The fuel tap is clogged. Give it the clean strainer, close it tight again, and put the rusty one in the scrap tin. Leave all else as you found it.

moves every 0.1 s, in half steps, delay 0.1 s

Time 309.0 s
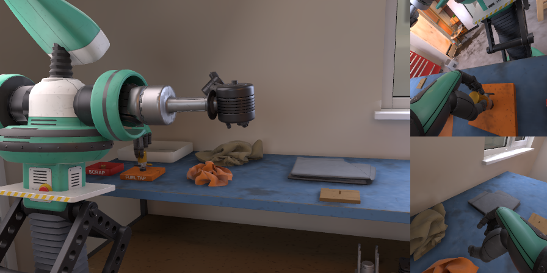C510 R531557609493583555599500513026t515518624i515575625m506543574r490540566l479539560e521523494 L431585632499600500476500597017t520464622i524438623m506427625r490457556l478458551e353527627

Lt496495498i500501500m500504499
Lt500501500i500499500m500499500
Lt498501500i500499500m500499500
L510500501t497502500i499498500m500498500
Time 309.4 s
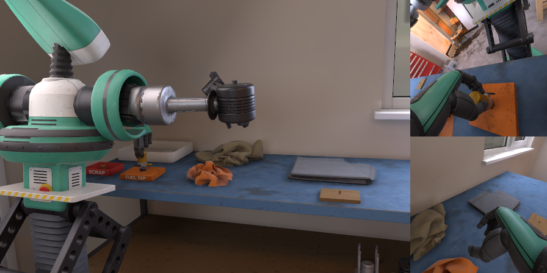C510 R531557609493583555599500513026t515518624i515575625m506543574r490540566l479539560e521523494 L432585632500600500476500597019t522465623i525437624m507426625r490457556l478458551e354527627

Lt497502500i499498500m500498500
Lt495508500i499495500m500495500r500501501l500501501
Lt492516501i499489501m500493500r501503503l500501504
Lt490518501i499488501m500496500r500502506l500501503
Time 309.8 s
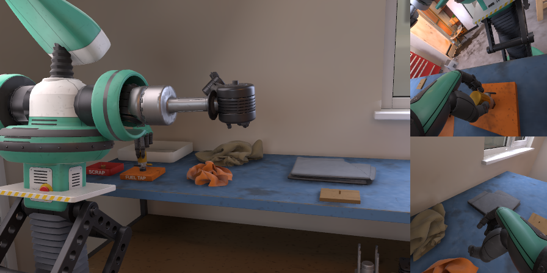C510 R531557609493583555599500513026t515518624i515575625m506543574r490540566l479539560e521523494 L433585632500600500476500597031t521472623i525431624m507422625r490458557l478459552e354527627

Lt494512501i499491501m500499500r500501504l501501506
Lt499503500i500498500m500503500r500500503l501501504
Lt501498500i500501500m500504500r500500502l501501504
L501498501r500500502l500500502
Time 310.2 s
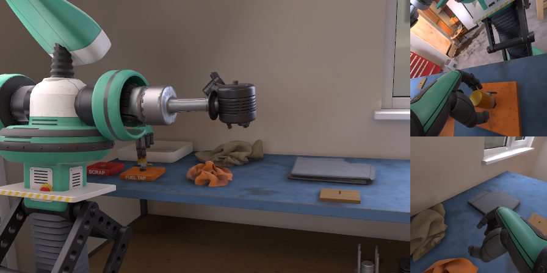C510 R531557609493583555599500513026t515518624i515575625m506543574r490540566l479539560e521523494 L433585632500600500476500597050t514485624i524422625m507420625r490460562l479461558e355527627

Lr500500502
L504500501r500500502l500500501
L503500500r500500502
hold
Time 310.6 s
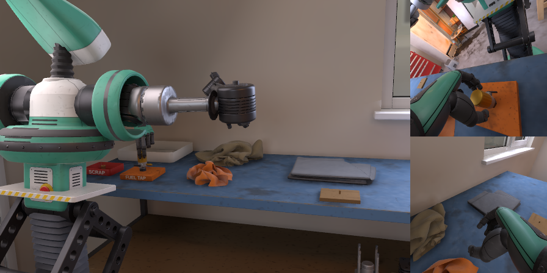C510 R531557609493583555599500513026t515518624i515575625m506543574r490540566l479539560e521523494 L434585632500600500476500597046t515484624i524423625m507422625r490460565l478461559e355527627

hold
Lt500506500i500494500m500494500
Lt500512500i500488500m500488500
Lt500517500i500484500m500484500
Lt500514500i500487500m500487500
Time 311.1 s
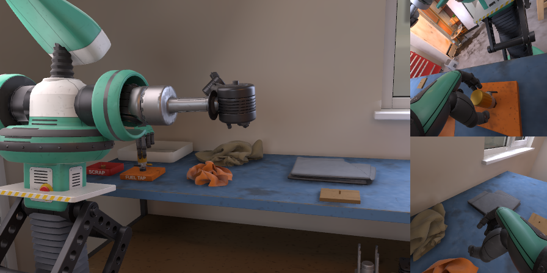C510 R531557609493583555599500513026t515518624i515575625m506543574r490540566l479539560e521523494 L434585632500600500476500597057t515489624i524417625m507417625r490460566l478461560e355527627

hold
hold
hold
hold
hold
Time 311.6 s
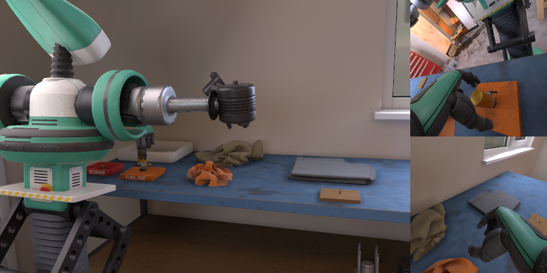C510 R531557609493583555599500513026t515518624i515575625m506543574r490540566l479539560e521523494 L434585632500600500476500597084t514503624i524404625m507404625r490460566l478461560e355527627

L500498500
L500494500
L500488500
L499476499
L497464500
L494448506503498494500
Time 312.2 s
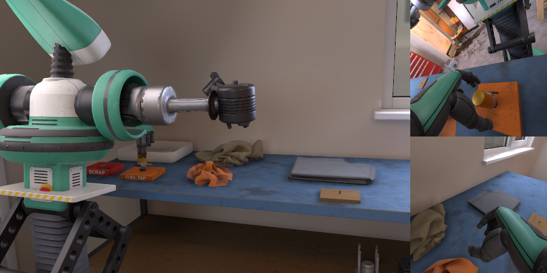C510 R531557609493583555599500513026t515518624i515575625m506543574r490540566l479539560e521523494 L434583632500600500476500597084t515503624i524404625m507404625r490460566l478461560e355526627

L486436515505498489500e463470501
L472430526511496480500e439466500
L459426538515494473500e419472498
L449424548517492464500e401484491
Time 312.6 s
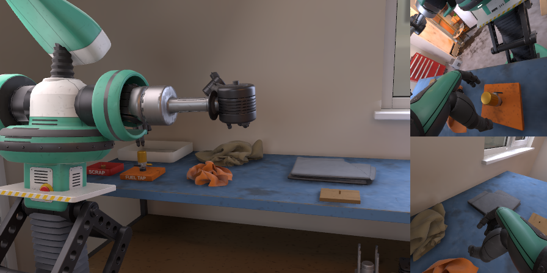C510 R531557609493583555599500513026t515518624i515575625m506543574r490540566l479539560e521523494 L431570635508600505474498597084t515503624i524404625m507404625r490460566l478461560e348521627

L442424555520492458500e398492486
L443428554522492460500e402496479
L450440547519492466500e422498478
L463454536515494473500
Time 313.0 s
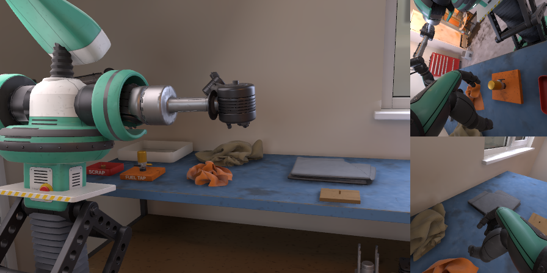C510 R531557609493583555599500513026t515518624i515575625m506543574r490540566l479539560e521523494 L421554647535592519468492594084t515503624i524404625m507404625r490460566l478461560e327518624

L475468526509496481500
L486484515504498490500
hold
L499498501
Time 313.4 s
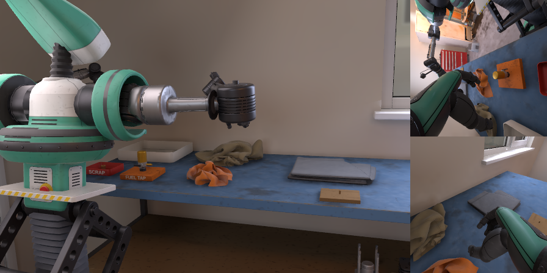C510 R531557609493583555599500513026t515518624i515575625m506543574r490540566l479539560e521523494 L416547653547584527463491593084t515503624i524404625m507404625r490460566l478461560e318518621

hold
hold
hold
hold
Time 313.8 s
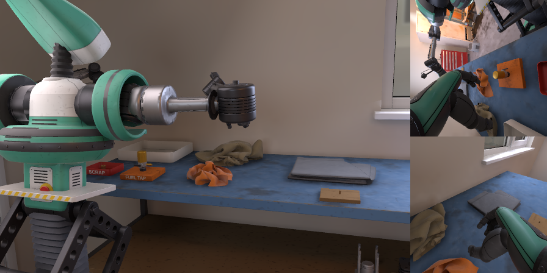C510 R531557609493583555599500513026t515518624i515575625m506543574r490540566l479539560e521523494 L416547653547584527463491593084t515503624i524404625m507404625r490460566l478461560e318519621

hold
hold
hold
hold
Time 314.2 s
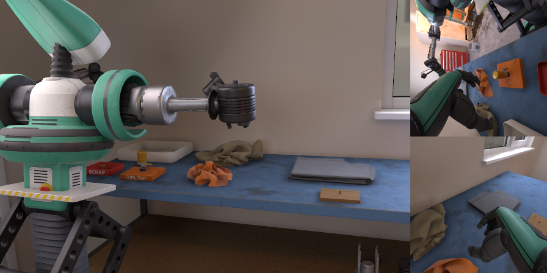C510 R531557609493583555599500513026t515518624i515575625m506543574r490540566l479539560e521523494 L416547653547584527463491593084t515503624i524404625m507404625r490460566l478461560e318519621

done
